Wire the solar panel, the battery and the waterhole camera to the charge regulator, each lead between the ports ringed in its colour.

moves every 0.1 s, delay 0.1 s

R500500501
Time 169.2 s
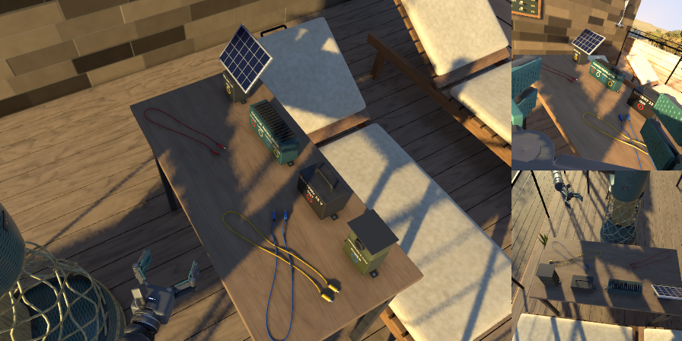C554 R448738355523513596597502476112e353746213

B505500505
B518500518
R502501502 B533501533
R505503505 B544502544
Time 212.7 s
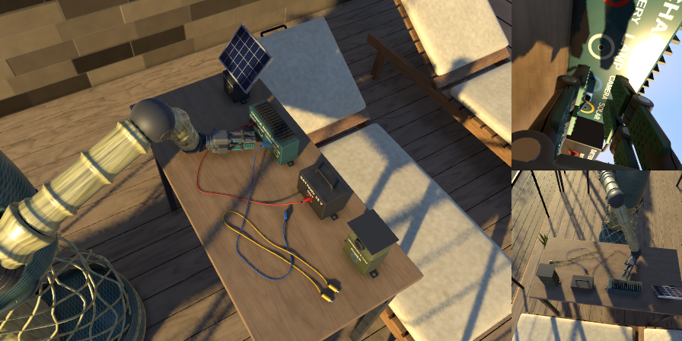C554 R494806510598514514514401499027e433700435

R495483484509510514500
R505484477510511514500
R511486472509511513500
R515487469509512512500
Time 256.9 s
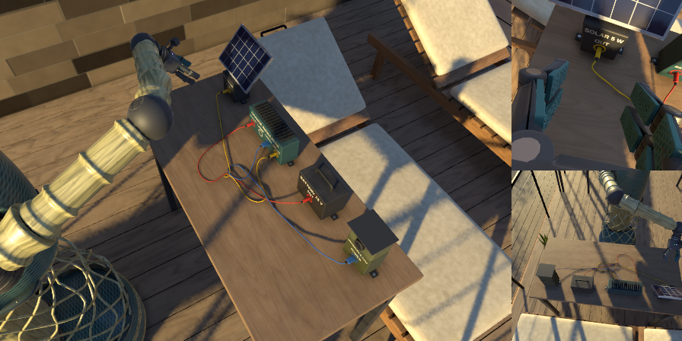C554 R436769564556577532549500413070e433695433

done
